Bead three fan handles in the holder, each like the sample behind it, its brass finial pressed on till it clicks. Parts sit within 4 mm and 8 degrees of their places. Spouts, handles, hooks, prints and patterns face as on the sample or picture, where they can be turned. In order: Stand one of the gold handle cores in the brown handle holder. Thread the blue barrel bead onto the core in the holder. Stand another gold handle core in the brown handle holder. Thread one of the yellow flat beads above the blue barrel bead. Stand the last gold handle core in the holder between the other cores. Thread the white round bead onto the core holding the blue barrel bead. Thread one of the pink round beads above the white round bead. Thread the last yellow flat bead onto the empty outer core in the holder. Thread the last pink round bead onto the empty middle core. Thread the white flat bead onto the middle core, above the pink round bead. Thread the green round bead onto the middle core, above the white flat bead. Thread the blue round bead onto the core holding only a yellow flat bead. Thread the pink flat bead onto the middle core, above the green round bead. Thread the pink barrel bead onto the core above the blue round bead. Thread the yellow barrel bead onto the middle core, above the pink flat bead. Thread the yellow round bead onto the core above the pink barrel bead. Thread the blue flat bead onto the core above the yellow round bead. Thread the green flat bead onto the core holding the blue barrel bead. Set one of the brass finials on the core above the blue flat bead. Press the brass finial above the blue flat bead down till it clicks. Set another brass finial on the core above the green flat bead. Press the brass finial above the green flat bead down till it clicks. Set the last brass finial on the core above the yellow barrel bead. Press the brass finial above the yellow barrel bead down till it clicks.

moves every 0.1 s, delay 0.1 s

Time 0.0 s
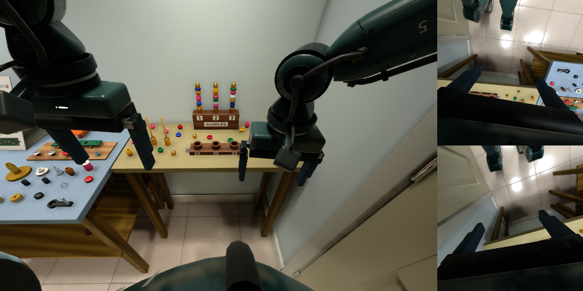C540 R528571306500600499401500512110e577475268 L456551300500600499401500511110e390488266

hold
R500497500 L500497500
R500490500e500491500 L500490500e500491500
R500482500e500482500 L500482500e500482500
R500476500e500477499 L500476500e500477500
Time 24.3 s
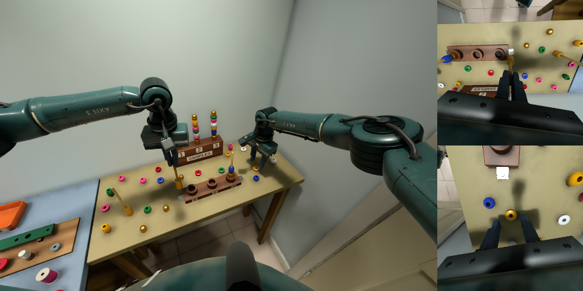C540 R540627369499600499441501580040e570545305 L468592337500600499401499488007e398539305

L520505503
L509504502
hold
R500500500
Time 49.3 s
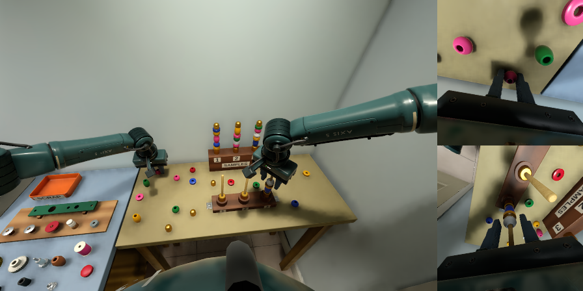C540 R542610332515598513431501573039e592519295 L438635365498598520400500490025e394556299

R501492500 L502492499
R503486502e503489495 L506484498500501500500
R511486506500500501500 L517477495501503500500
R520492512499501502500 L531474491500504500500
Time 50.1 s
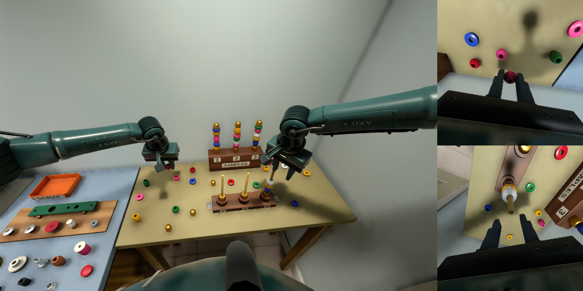C540 R552606338513599511432501573039e600519291 L452622361500598521400500498024e396552302

R540523524497500504500 L549480485499511500500
R539523523497500504500 L549480485500512500500
R539523523496500504500 L549480485500513500500
R538523524497499504500 L548480486500513500500
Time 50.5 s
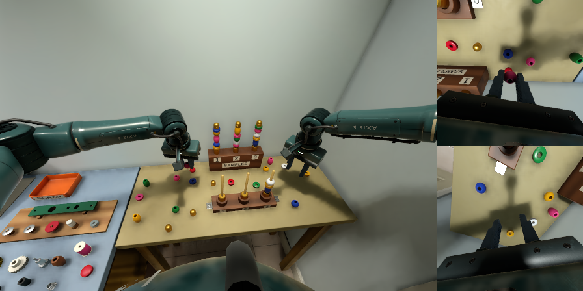C540 R571616350506600505432500573039e604529290 L474612353503598520401500516024e406550309

R537523523497499503500 L548480486500513500500
R535521521498500502500 L549480485500513500500
R528517517499500501500 L549480485500513500500
R520511512500500501500 L549481485500512499500
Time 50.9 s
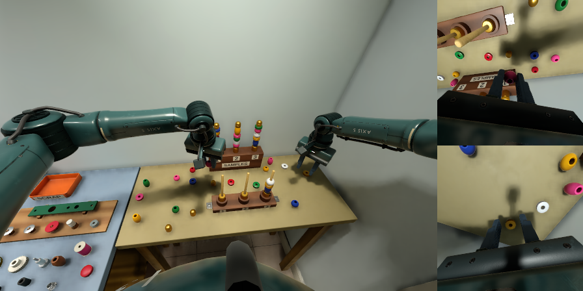C540 R587626359500600500431501573039e602540292 L495604347507598519406500534024e419547315

R510505506 L549480485500512499500
R503502502500500500500 L549480485500512500500
L548481485500511500500
R500500500 L549482485500510500500
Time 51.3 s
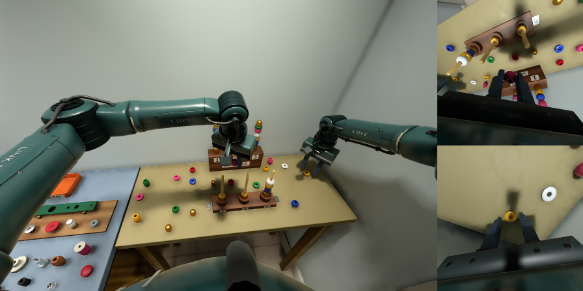C540 R592629362499600499431500573039e599545294 L516595341510598518414500550024e436543319

L548483485500509500500
L545486486500508499500
L534493489500505499500
L523499493500503500500
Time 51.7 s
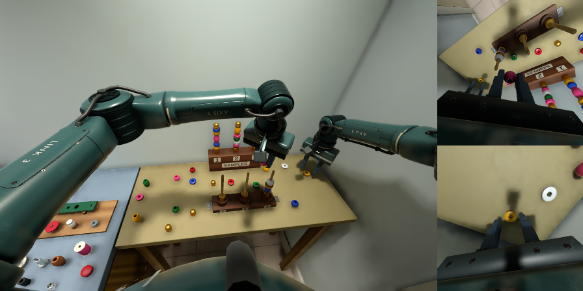C540 R592629362499600499431500573039e599545294 L535588334512598516421500562024e454539319

L511502497
hold
hold
hold
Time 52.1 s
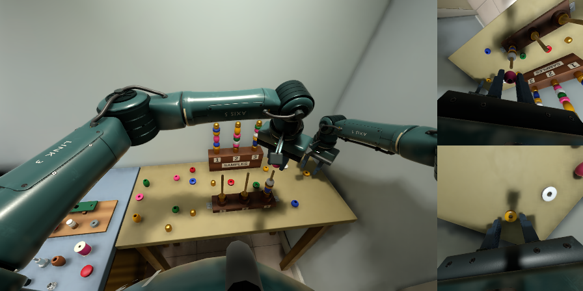C540 R592629362499600499431500573039e599545294 L542588332513598515423500564024e460539318

R500503501 L500505501
R500507501 L500511501
R500509501 L500512501
R500508500 L500509500
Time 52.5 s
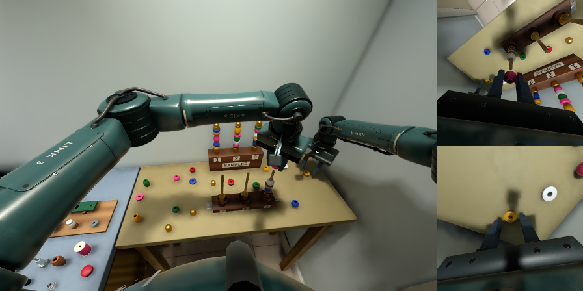C540 R592630363499600499431500573039e599546294 L542590332513598515423500564024e460540318

R500507500 L500508500
R500507500 L500510500
R500506500 L500513500
R500505500 L500516500
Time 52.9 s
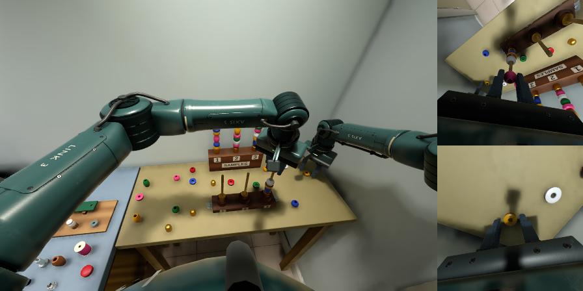C540 R592633363499600499431500573039e598548294 L542594332513598515423500564024e460542318

R500504500 L500518500
R500503500 L500517500
R500502500 L500513500
R500502500 L500510500
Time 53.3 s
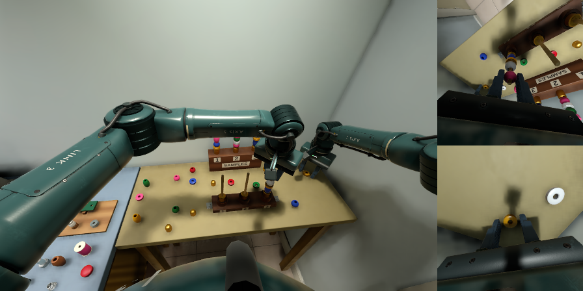C540 R592635363499600499431500573039e597549295 L542601332513598515423500564024e460545317

L500505500
hold
L500500500
R500500500500500500484 L500500500500500500514
